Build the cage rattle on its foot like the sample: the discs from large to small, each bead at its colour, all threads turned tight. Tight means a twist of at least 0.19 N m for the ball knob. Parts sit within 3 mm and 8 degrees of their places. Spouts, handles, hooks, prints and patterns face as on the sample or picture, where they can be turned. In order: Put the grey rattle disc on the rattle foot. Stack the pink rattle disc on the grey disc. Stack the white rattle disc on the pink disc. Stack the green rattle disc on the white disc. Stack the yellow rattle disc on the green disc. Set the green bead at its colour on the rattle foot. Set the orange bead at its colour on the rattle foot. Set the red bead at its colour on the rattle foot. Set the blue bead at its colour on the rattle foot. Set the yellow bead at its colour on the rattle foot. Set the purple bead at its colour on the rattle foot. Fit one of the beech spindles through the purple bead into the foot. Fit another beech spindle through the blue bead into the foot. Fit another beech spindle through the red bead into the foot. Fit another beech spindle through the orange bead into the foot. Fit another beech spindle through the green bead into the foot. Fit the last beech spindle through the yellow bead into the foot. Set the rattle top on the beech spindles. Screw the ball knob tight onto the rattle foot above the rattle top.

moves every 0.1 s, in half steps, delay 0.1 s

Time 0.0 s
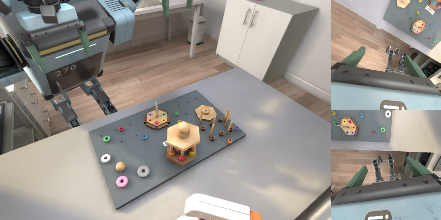C545 R432564359500600500430500428110e368536324 L509550421500600499431500428110e492520492

hold
B503502498
B509509492
B518517485
B526523479
B531527476
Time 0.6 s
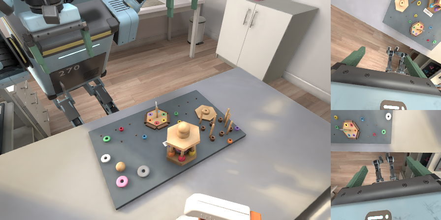C545 R436564358500600500428500430110e371536324 L515550417501600499428500430110e498520489

B533529474
B531528475
B527524478
B520518483
B512511490
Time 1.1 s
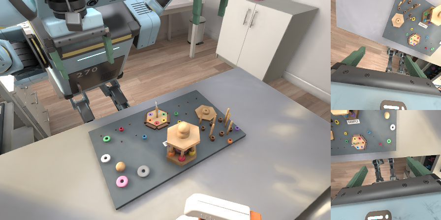C545 R450565351500600500422500437110e381536324 L534550403500600499422499437110e524520476

hold
hold
hold
hold
hold
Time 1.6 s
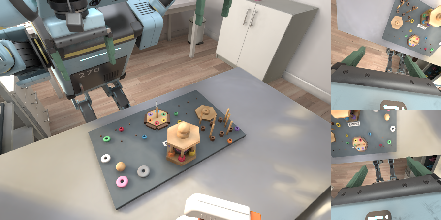C545 R450564350500600500421500438110e383536324 L535550401500600499422500438110e528520474

hold
hold
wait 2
L502500504
L506498509499500497500
L510496514498502496500
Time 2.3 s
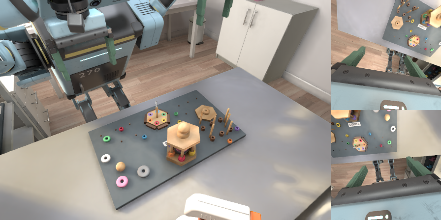C545 R451564350500600500421500438110e383536324 L536550401500600499422500438110e528520474

L514494516498502496500e494496520
L518494521498502496500e491494525
L519494526497502493500e493498531
L520494532495502492500e494500536
L523494535495504492500e492500540
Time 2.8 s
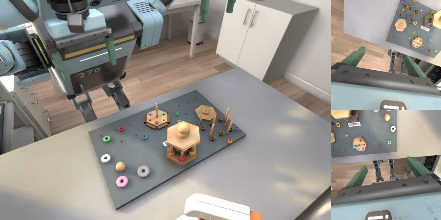C545 R451565350500600500421500438110e383536324 L540548407505600496420502440110e527520480

L527494540495504492500e492502542
L528496541495504492500e493506545
L530496547495506490500e491508549
L529498551495506490500e490510553
L528500553494508491500e491514556
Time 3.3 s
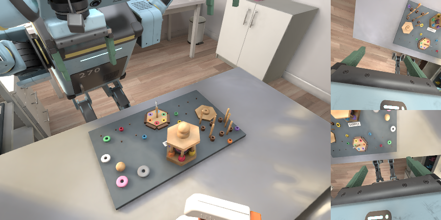C545 R451565350500600500421500438110e383536324 L548547419513599491418506443110e525521492

L528504553494510491500e491518556
L528510553496510491500e491522556
L527514555496512491500e491526556
L524516553494514491500e493532557
L521520549494516491500e494536555
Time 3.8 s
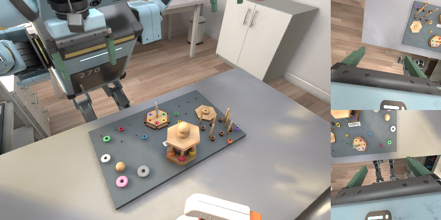C545 R451565350500600500421500438110e383536324 L555550434520597484413510451110e522527508

L522526544494518491500e496540552
L518532539495520492500e498546548
L513534532496522491500e500548542
L513536525494522491500e502552539
L514540518490516496500e509560534
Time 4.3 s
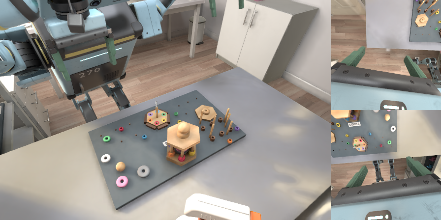C545 R451565350500600500421500438110e383536324 L560558445524593474406516468110e522539522

L517544511486506503500e516566527
L518548502484498511500
L515554495484492518500e528574508
L513558491487486525500e534572495
L507562485491484530500e535566486
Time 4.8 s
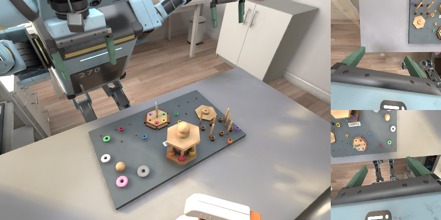C545 R451564350500600500421500438110e383536324 L564571446516590460405503468110e527557529

L502562478495486530500e535560477
L497556467501488529500e538554470
L492552460502490527500e541546462
L486546454504492524500e539540456
L484540450507496519500e538534451
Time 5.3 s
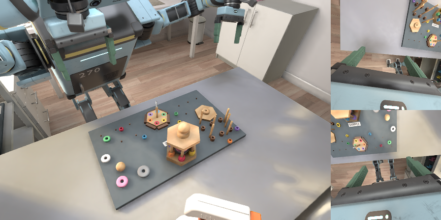C545 R451564350500600500421500438110e383536324 L564587437496591459413477457110e537573522

Re500500500 L481534448510496518500e536524447
L478528448510498514500e533516447
L475520446512498510500e533508440
L476518447515498507500e530500441
L478514453516498505500e524492447
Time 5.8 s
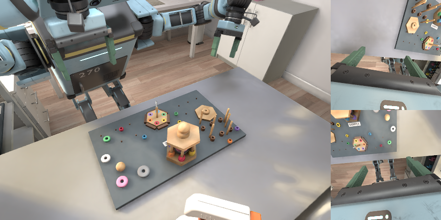C545 R451564350500600500421500438110e383535324 L559594424485593467417470453110e546579507

L479508458516498501500e521486447
L480504464515498498500e516482451
L481502467514498497500e514480455
Re502500501 L483500471515496495500e510476457
L485498474514496492500e506474461
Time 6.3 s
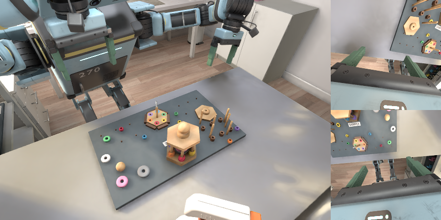C545 R451565350500600500421500438110e383535324 L553596412486597482419478446110e551575493

L488496478513496491500e503472464
L490496482513496491500e502472471
L493496484511496493500e501474472
L494494487510496492500e501480472
L495494490510496492500e500484477
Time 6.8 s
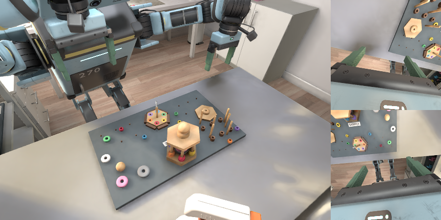C545 R451565350500600500421500438110e383536324 L550595407494600494420491441110e552568483

L497496493507496493500e499482487
L499496494506498494500
L498496496505498496500
hold
L501498498501498498500
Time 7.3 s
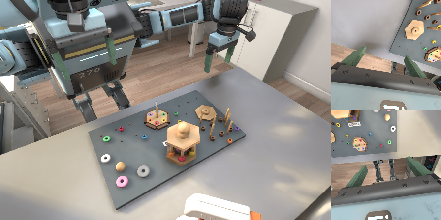C545 R451564350500600500421500438110e383536324 L549594405499600500421499438110e552564478

hold
hold
hold
R512520484500504500500
R526544469500508500460
R538564455500512500460
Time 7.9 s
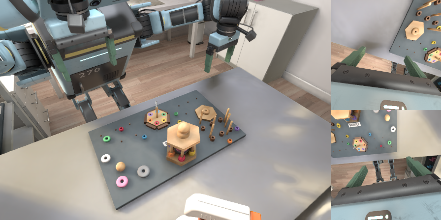C545 R452566349500600500421500439110e384536323 L549594405500600500422500438110e552564478

R546574446500514500460
R548580443500514500460e523536486
R548582443498514499467
R546580442498516499500
R546582442498516499500
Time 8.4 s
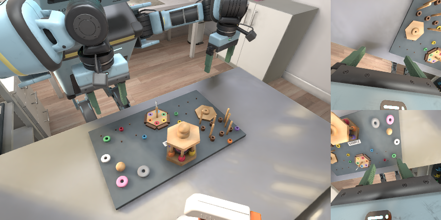C545 R464586335500600500414500449053e390547319 L549594405500600500422500438110e552564478

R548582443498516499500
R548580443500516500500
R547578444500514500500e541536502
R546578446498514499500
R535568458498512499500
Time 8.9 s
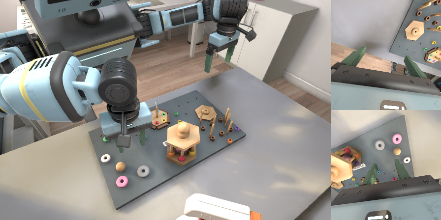C545 R477609319499600501407499463049e400558318 L549594405500600500422500438110e552564478

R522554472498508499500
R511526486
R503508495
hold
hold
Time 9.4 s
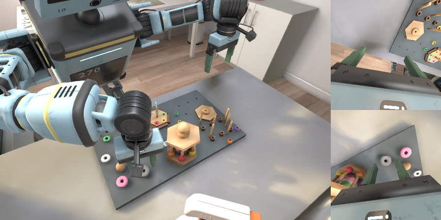C545 R482620313499600500405500469049e406565318 L549594405500600500422500438110e552564478

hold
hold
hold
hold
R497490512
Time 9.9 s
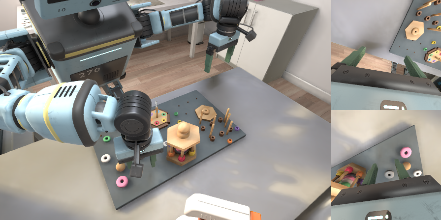C545 R482620313500600500405500469049e405565318 L549594405500600500422500438110e552564478

R493484526
R485492547
R480504563
R483514558
R490518539
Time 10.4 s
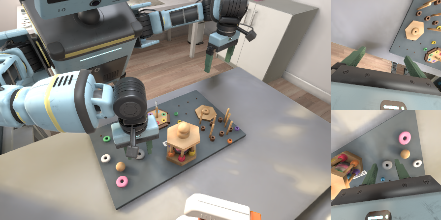C545 R479619324500600499405500469049e402563317 L549594405500600500422500438110e552564478

R494514520
hold
hold
hold
R500518500
R500534500e501512498
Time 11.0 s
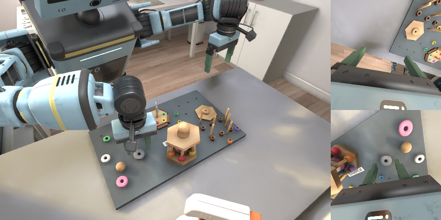C545 R478621328500600500405500469049e401564317 L549594405500600500422500438110e552564478

R501536498e501510498 Le499496502
R500526500
R500514500
hold
hold
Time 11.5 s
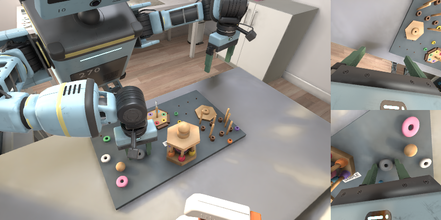C545 R478628328500600500405500469049e402566316 L549594405500600500422500438110e552563478

R500500500500500500483
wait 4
R500500500500500500495
hold
hold
R503480514
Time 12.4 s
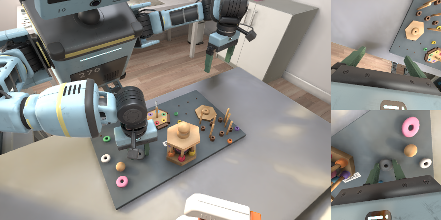C545 R478629327500600500405500469036e402566316 L549594405500600500422500438110e552563478

R509460531
R521446558 L499500502
R528442579
R531440590
R531438590e542460535
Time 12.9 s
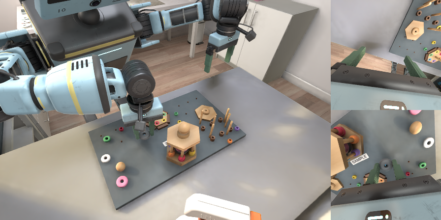C545 R482616342500600500405500469036e407561320 L549594405500600500422500438110e552563478

R531438590e544456542
R530442587
R525456573
R518474554
R509488527
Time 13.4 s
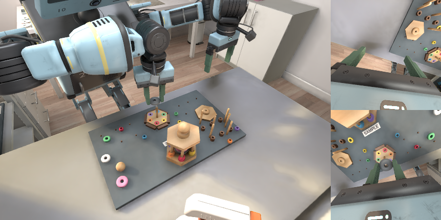C545 R490602364499600500405499469036e419551331 L549594405500600500422500438110e552563478

hold
hold
R500500500501500498500
hold
hold
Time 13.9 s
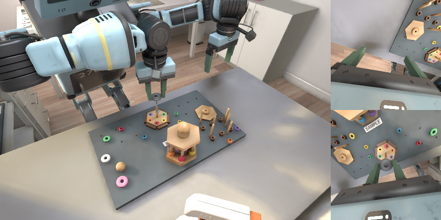C545 R490601366500600500405500469036e421550333 L549594405500600500422500438110e552563478

R501510498
R501520498
R498524499
R498526499
R500536500
